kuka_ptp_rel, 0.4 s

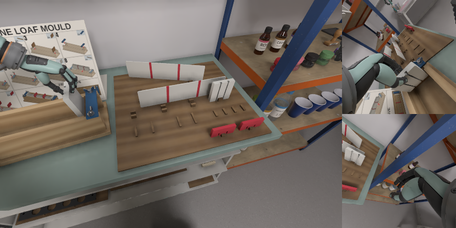R joints 124 106 -93 111 116 -88 67, 480 -399 283, 0 0 -100, 99 -17 0, 21, tips 13 22 105, 20 56 105, 6 56 105. L joints 60 82 -36 93 145 -85 -22, 512 307 168, 4 -7 -100, -34 94 -8, 11, tips 13 -26 104, 17 -50 105, 4 -49 105. Torso joints 211. Base. Head 0 40. Camera 163 0 469, 65 0 -76, 0 -100 0

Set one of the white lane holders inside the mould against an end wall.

R: PTP_REL {A1 0.00, A2 0.07, A3 0.00, A4 0.01, A5 0.01, A6 0.02, A7 -0.06}
L: PTP_REL {A1 -4.90, A2 -1.86, A3 0.18, A4 0.70, A5 -3.58, A6 4.10, A7 -3.96}
L: GRIP(0.0)
